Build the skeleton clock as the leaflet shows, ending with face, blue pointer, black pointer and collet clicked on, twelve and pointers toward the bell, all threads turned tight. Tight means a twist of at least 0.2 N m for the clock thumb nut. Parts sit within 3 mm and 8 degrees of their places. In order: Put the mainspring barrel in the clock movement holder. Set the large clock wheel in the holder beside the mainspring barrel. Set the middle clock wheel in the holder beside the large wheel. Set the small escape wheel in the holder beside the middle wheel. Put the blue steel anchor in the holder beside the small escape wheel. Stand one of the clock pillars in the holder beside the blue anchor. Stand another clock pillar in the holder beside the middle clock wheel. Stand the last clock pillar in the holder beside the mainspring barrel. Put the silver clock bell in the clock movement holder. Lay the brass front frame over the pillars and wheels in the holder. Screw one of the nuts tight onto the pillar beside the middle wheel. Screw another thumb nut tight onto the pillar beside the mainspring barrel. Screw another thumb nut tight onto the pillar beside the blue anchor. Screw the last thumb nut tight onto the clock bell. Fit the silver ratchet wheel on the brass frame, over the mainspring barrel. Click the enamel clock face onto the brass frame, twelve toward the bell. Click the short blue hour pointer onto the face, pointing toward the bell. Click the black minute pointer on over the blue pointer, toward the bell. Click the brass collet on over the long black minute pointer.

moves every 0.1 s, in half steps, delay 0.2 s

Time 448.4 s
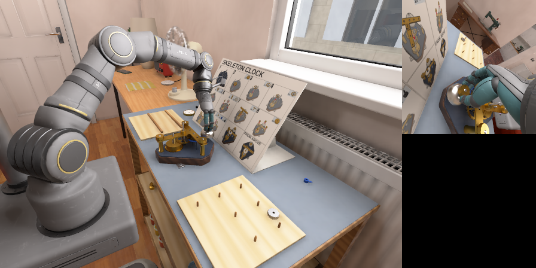C530 R507582411500600500507500400020t509522604i522554606m505554605e448517382

R502500499500450500500t501495500i500506499m500505500
R502498499500424500500t502497500i499506499
R502498499500406500500t503499500i499504499
R500498500500394500500
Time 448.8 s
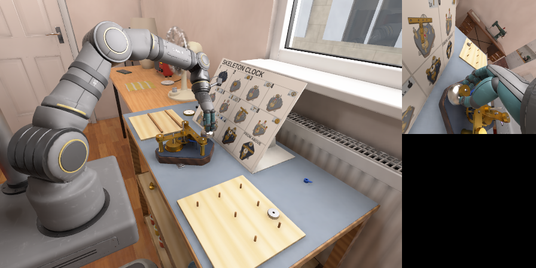C530 R507582411500600500525500403026t509519604i522558606m505558605e446515381

R498498501500390500500i499500500
R497498499500390500500t501500500
R497500499500390500500t501500500
R499500498500388500500
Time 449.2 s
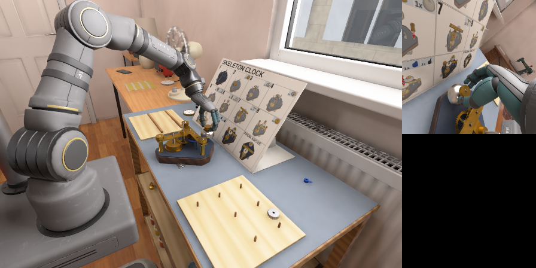C530 R507582411500600500575500434029t512518604i520560605m505560605e439505373

R499500498500394500500
R499498498500424500500
hold
hold
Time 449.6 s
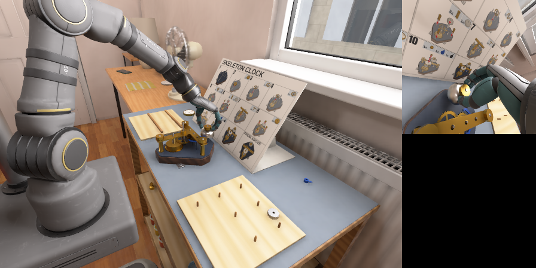C530 R507582411500600500599500490029t512518604i520560605m505560605e437497360

hold
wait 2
R503500501t500505500i500496500m500496500
hold
R503500501i500496500m500496500
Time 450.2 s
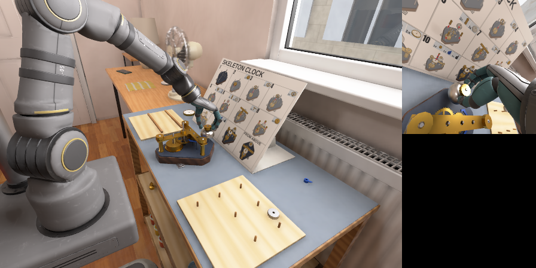C530 R506582411500600500600500501029t512518604i520560605m505560605e437495356

Rt500504500i500496500m500495500
Rt500499500i500496500m500501500
Ri500495500m500501500
Rt501506499i500498500m500497499
Rt502517495i499493498m500491497
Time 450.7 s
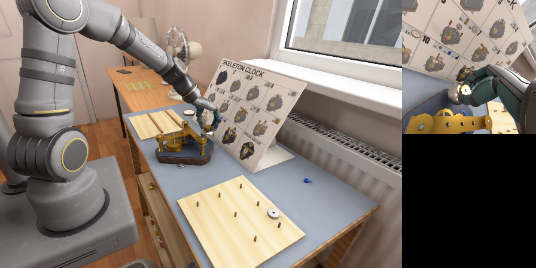C530 R507582411500600500600500501021t513522605i520555605m505556605e437496356

Rt502518495i498493497m500491497
Rt501518494i498491497m500491497
Rt501519494m500490496
Ri499491497
hold
Rm499490496
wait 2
R502498499500530500500
R502498499500562500500
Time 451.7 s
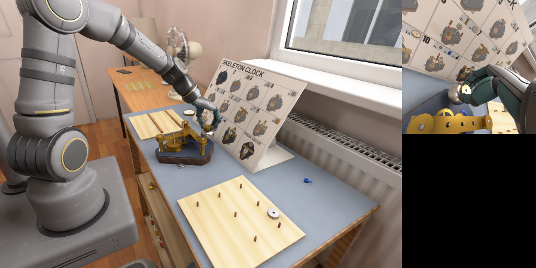C530 R507582411500600500600500501017t513525604i520554605m505555605e437496356

R502500499500588500500
R501498497500592500500
R501500497500568500500t506521492i498492497m499487495
R500498496500538500500t508524491i498491497m499486494
